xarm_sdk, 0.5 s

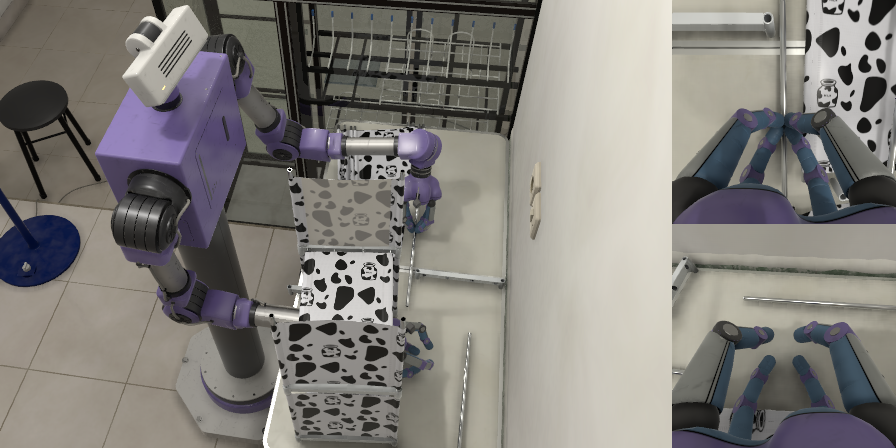R 628 -182 59, 73 16 -66, -35 -74 -57, 47, tips 0 -33 179, 33 0 179, 0 33 179, -33 0 179. L 560 247 45, 1 -36 -93, -69 -68 25, 7, tips 0 13 178, 13 0 177, 1 -13 178, -13 1 178. Camera 632 -1008 1743, -15 58 -80, 98 19 -4
right.set_servo_cartesian([628.0, -182.3, 58.7, -139.5, -29.1, -48.0])
right.set_gripper_position(204)
right.move_thumb(0.0, -33.4, 179.0)
right.move_index(32.6, 0.0, 178.6)
right.move_middle(-0.2, 33.0, 178.8)
right.move_ring(-32.7, 0.3, 178.9)
left.set_servo_cartesian([560.2, 246.9, 45.2, 164.8, -14.9, -41.3])
left.set_gripper_position(30)
left.move_thumb(0.0, 13.0, 177.5)
left.move_index(12.7, 0.2, 176.6)
left.move_middle(1.0, -13.5, 177.8)
left.move_ring(-13.4, 1.2, 177.8)

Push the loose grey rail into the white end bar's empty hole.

right.set_servo_cartesian([627.9, -182.4, 59.1, -139.5, -29.1, -48.0])
right.set_gripper_position(202)
right.move_thumb(0.0, -32.9, 178.2)
right.move_index(32.3, 0.0, 178.6)
right.move_middle(0.0, 33.1, 178.6)
right.move_ring(-33.3, 0.2, 178.9)
left.set_servo_cartesian([555.3, 216.8, 61.3, 165.2, -14.1, -38.1])
left.set_gripper_position(18)
left.move_thumb(0.0, 12.5, 176.3)
left.move_index(11.8, 0.1, 175.9)
left.move_middle(0.0, -11.4, 176.7)
left.move_ring(-11.3, 0.2, 176.7)
